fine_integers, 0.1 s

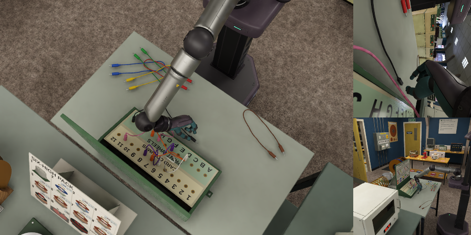R 581 174 868, 6 70 -71, -100 10 1, 11, tips 15 29 125, 15 65 125, 7 44 75, -10 40 66, -21 39 60. Base. Camera 912 356 2192, -25 -20 -95, -60 80 -1
58142,17424,86840,-16667,18397,6900,1078,1484,2863,12450,1499,6473,12524,662,4410,7461,-989,4037,6613,-2113,3870,5972,0,0,0

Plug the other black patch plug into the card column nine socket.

58063,17493,84952,-16752,18266,6928,1135,1495,2924,12450,1526,6519,12551,657,4365,7415,-992,4038,6579,-2066,3878,5902,-2,-6,0
